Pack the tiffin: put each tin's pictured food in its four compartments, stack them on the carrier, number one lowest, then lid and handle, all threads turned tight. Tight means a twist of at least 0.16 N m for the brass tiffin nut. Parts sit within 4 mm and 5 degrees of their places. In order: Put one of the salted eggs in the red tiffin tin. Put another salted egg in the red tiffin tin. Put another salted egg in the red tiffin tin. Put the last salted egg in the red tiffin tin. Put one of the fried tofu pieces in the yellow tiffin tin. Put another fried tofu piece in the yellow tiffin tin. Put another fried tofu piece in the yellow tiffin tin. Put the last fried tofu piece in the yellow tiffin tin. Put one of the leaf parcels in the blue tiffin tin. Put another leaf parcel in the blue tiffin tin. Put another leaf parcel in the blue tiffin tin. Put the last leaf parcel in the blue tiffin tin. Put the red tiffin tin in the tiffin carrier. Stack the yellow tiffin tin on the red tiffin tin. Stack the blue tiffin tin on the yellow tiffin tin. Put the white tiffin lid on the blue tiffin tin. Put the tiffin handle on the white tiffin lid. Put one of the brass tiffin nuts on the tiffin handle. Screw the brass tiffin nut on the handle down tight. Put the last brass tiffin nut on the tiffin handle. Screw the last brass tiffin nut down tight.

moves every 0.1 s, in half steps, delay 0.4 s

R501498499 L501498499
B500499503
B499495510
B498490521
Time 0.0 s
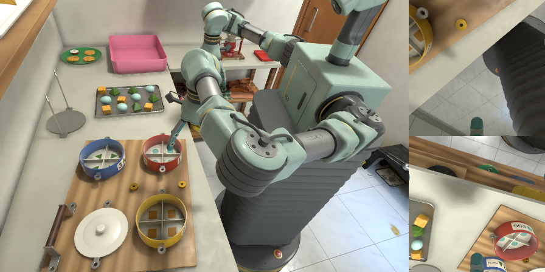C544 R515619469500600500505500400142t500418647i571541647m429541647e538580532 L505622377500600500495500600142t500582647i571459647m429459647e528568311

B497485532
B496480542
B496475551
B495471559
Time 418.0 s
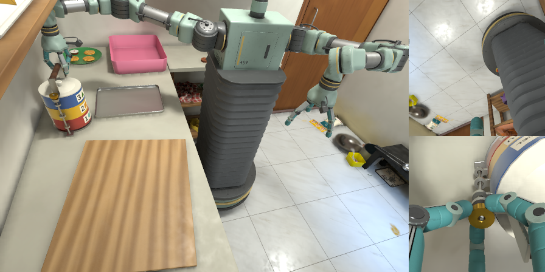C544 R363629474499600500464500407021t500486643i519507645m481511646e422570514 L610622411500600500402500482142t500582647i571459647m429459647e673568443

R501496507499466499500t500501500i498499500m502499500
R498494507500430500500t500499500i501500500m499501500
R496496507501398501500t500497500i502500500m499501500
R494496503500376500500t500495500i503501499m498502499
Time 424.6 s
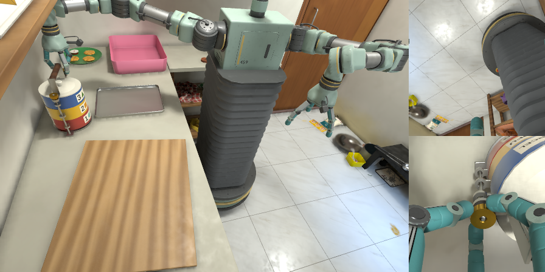C544 R363629475499600500476499403023t500487643i519509646m479511647e422569514 L610622411500600500402500482142t500582647i571459647m429459647e673568443

R494496497499378501500t500496502i500501501m500500501
R497496497500416500500t500494503i501502501m501501501e499504487
R500496500499458501500t500493503i501503501
hold
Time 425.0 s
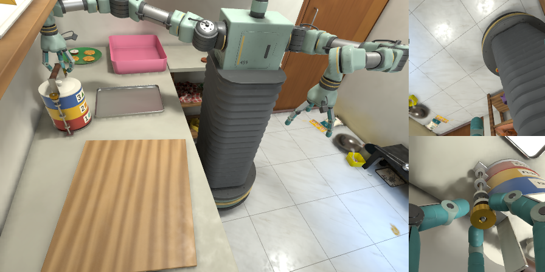C544 R361629475500600500556500417030t500482643i522510645m476512646e422567511 L610622411500600500402500482142t500582647i571459647m429459647e672568443

Rt500497501
R503498503
Rt500503500i497499500m504498499
Rt500505500i496498500m505497500
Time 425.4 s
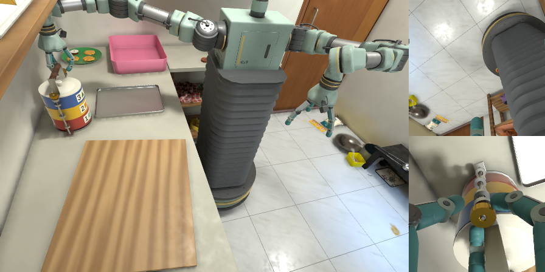C544 R360629474500600500583500444035t500476646i523512646m477513647e422567509 L610622411500600500402500482142t500582647i571459647m429459647e673568443

R503496503500502500500
R503496503500508500500t500504500i496498500m504498500
R501496504500518500500t500501499i498499499m503499498
R504498507500556500500t500504498i493496497m508496496
R508498509500598500500t500508496i487493494m513492493
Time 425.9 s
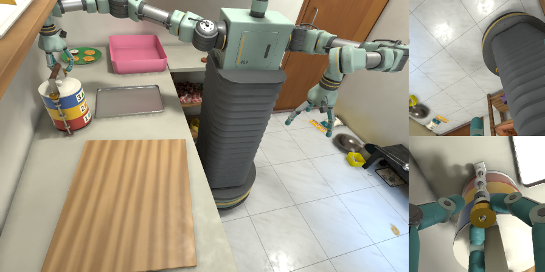C544 R360629474500600499582500443030t500478646i520512646m480511647e422568510 L610622411500600500402500482142t500582647i571459647m429459647e673568443

R511496509500628500500t500510495i484492492m516490491
R511496509500636500500m516490492e501508513
R511496509500638500500t500504498e500512511
R513494507500630500500m517491492e500514511
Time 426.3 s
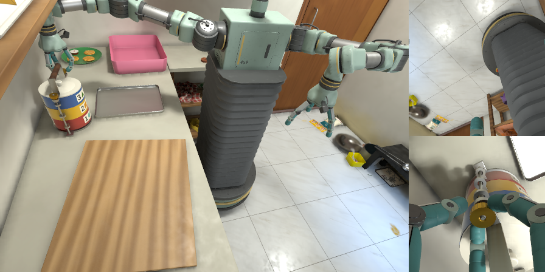C544 R361629474500600500562500421024t500483644i519509646m481511646e422568511 L610622411500600500402500482142t500582647i571459647m429459647e673568443

R511494506500590500500
R508494506500544500500
R506494506500512500500
hold
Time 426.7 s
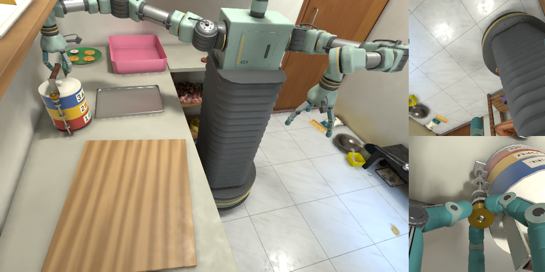C544 R363629475499600500482500402021t500486643i518508645m481511646e422569514 L610622411500600500402500482142t500582647i571459647m429459647e673568443

Ri486495493m517491491
hold
R504496507500498500500t500502499i489497495m513493494
R504496507500484500500t500501500i496499499m505497499
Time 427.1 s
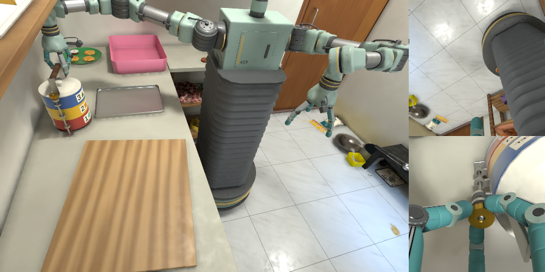C544 R363629475499600500463500407021t500486643i518508645m481511646e422570514 L610622411500600500402500482142t500582647i571459647m429459647e673568443

R501496507500466500500t500499500i501500500m499500500
R498496507500430500500t500498500i502500500m498501500
R494496506501398499500t500496500i503500499m498501499
R493498501501376499500t500496500i502501499m498502499
R492498497500372500500i502501500
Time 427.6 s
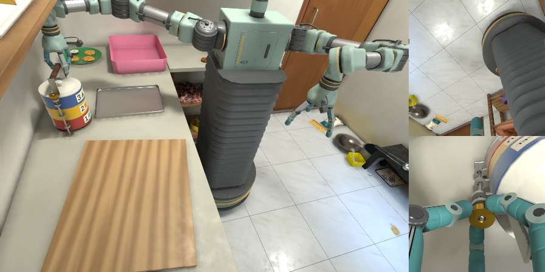C544 R363629475499600500471500404023t500486643i519509646m479511647e422569515 L610622411500600500402500482142t500582647i571459647m429459647e673568443

R493498496500372500500e498498480
R494496497500378500500t500496502i501502501e498502483
R497496497500416500500t500494503i501503501m500500501
R499496501499458501500t500493503i501503501
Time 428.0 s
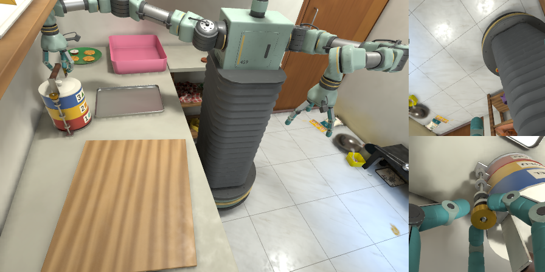C544 R362629475500600500539500408029t500482643i521509645m477513646e422567512 L610622411500600500402500482142t500582647i571459647m429459647e672568443

hold
Rt500497501
hold
Rt500503500i497499500m504498499
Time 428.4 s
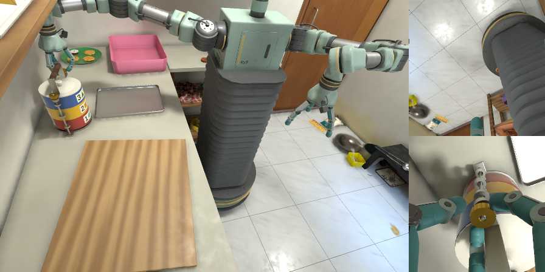C544 R361629474500600500581500442034t500477645i522511646m476514646e422567510 L610622411500600500402500482142t500582647i571459647m429459647e673568443

R503496503500502500500t500504500i496498500m505497499
Rt500505500m505497500
R503496503500506500500t500504500i499500500m504498500
R503496503500518500500t500501500i497499499m502499499
R506498506500558500500t500504498i492496496m507496496
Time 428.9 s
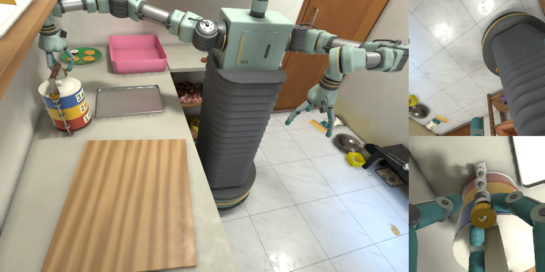C544 R360629474499600500583500444032t500476646i521512646m479512646e422567510 L610622411500600500402500482142t500582647i571459647m429459647e673568443

R508498509500598500500t500508496i486492493m513493493
R511496509500626500500t500510495i484492492m515491492e501508513
R511496509500636500500e501510513
R510496507500638500500t500504498m515491492e501512510
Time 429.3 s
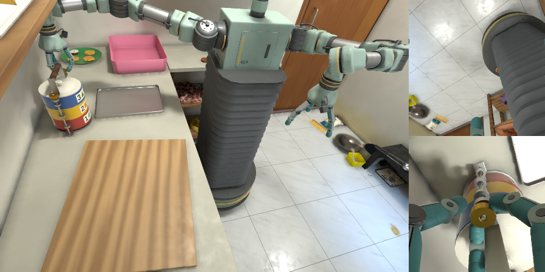C544 R361629474500600500574500433027t500480646i520511646m481511646e422567510 L610622411500600500402500482142t500582647i571459647m429459647e673568443

R511494506500630500500m516492492e503508509
R511494506500590500500e500508506
R508494506500546500500
Rt500503499
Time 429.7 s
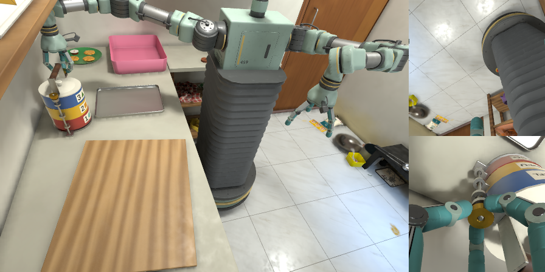C544 R362629475500600500503500400021t500486643i518507645m481511646e422569513 L610622411500600500402500482142t500582647i571459647m429459647e673568443

hold
hold
hold
hold
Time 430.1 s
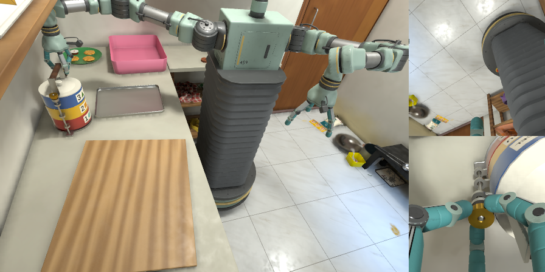C544 R363629475499600500463500407021t500486643i518507645m481511646e422569514 L610622411500600500402500482142t500582647i571459647m429459647e673568443

R504496507500484500500t500502499i490497496m510494495
R501496507500464500500t500501500i498499499m503498499
R498494507500428500500t500499500i501500500m499501500
R496496507500398500500t500497500i502500500m499502500
R493496504500378500500t500496500i503501500m498502500
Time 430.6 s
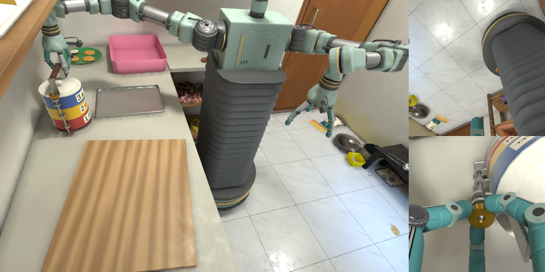C544 R363629475499600500463500407021t500486643i518507645m481511646e422569515 L610622411500600500402500482142t500582647i571459647m429459647e673568443

R492498500500372500500
R492498494500370500500t500498500e495502477
R493498496500378500500t500495501i501502500
R497496497500416500500t500494502i501503501
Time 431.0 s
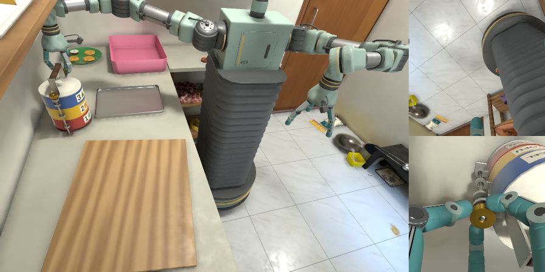C544 R363629476499600500499500400024t500485643i520508645m478512646e423568514 L610622411500600500402500482142t500582647i571459647m429459647e673568443

R500496500501458501500t500493502
Rt500496502
Rt500497501i501501500
hold
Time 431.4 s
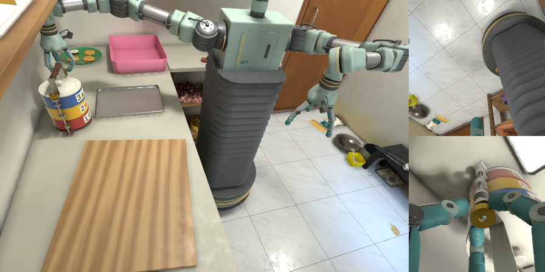C544 R361629475500600500571500430030t500481644i522510645m477513646e422567511 L610622411500600500402500482142t500582647i571459647m429459647e672568443

Rt500503500i496499500m503498500
R501496504500502500500m504498500
hold
R501496504500508500500t500504500i501501500m504498500
R503498503500518500500t500500501i498499499m502499499
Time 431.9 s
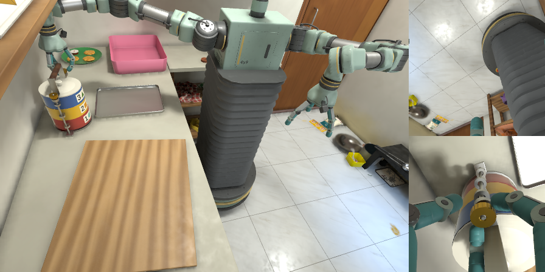C544 R361629474499600500583501444036t500474646i523512646m477513646e422567510 L610622411500600500402500482142t500582647i571459647m429459647e673568443

R506498506499556501500t500503499i492495497m507496497
R510498507499598501500t500507497i486492494m512493494
R511496509497628500500t500511495i483491492m515491492e500510514
R511496509499636499500t500508496e500514511
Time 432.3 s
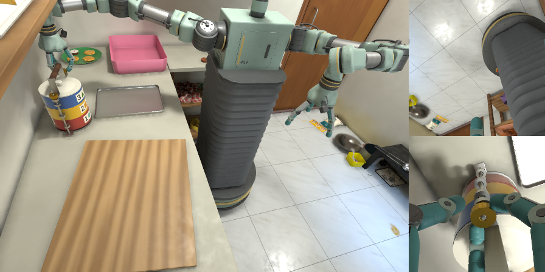C544 R361629475500600500582501442030t500478646i521512647m480511647e422567510 L610622411500600500402500482142t500582647i571459647m429459647e673568443

R510496507500638500500
R511496506500630500500t500503498m516492492
R510496507500590500500
R507494507500544500500
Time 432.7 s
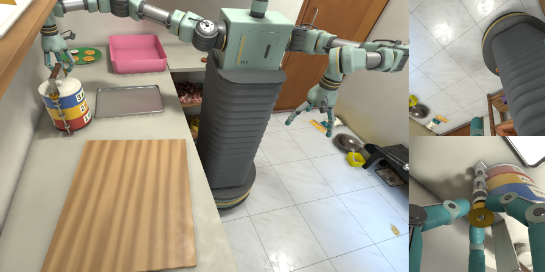C544 R362629475499600500544500410022t500485644i518507645m481511646e422567512 L610622411500600500402500482142t500582647i571459647m429459647e673568443

Rt500502499i485496493
Rm515490492
hold
R504496507500498500500i489497495m512493494
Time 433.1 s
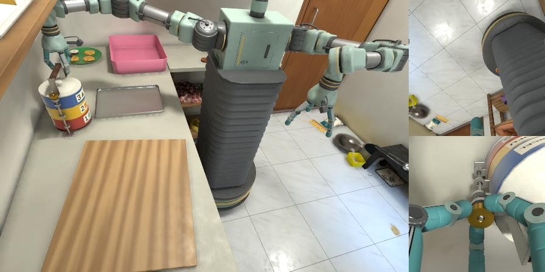C544 R363629475499600500469500405021t500486643i518507645m481511646e423569514 L610622411500600500402500482142t500582647i571459647m429459647e673568443

R504496507500486500500t500501500i496499499m504498499
R503496509500466500500t500499500i501500500m500501500
R498496507500430500500t500498500i502500500m499501500
R494496506500398500500t500496500i503500499m498502499
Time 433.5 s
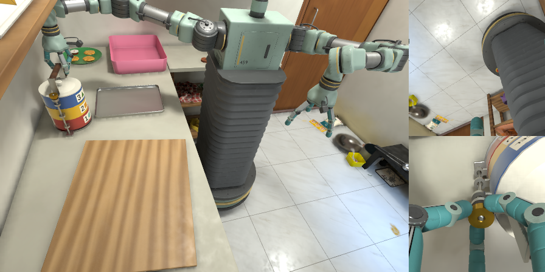C544 R363629475499600500464500407021t500486643i518507645m481511646e423569515 L610622411500600500402500482142t500582647i571459647m429459647e673568443

R493498501500378500500t500496500e495498480
R492498497501372499500i502501500
R493498496500370500500
R493496496500378500500t500497502i501502501
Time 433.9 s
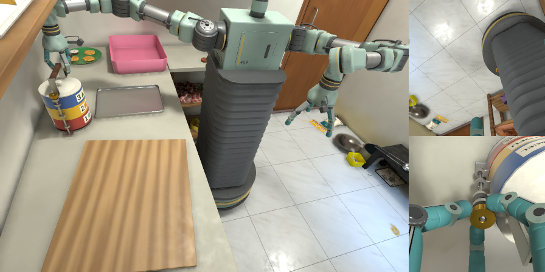C544 R363629476499600500490500401025t500485643i520508646m478513647e423568514 L610622411500600500402500482142t500582647i571459647m429459647e673568443

R499496499500416500500t500495503i501503501m500500501
R500496500501458501500t500494503i501504501
hold
hold
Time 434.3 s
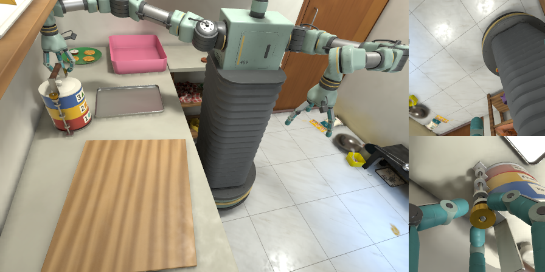C544 R361629475500600500556500417030t500481643i522509645m477514646e422567511 L610622411500600500402500482142t500582647i571459647m429459647e672568443

hold
R503498503500502500500t500504500i496498500m504497500
R503498503500504500500
R501498504500508500500i496498500m504497500
